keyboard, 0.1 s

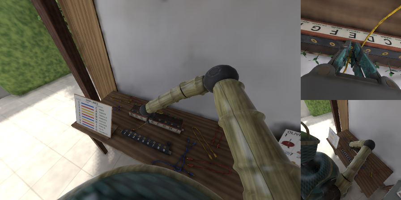R 20 747 593, 24 88 41, -85 -1 52, 12. Base. Head 23 42. Camera 858, 0 67 75, 100 0 0

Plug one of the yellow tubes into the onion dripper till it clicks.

> f1 x12
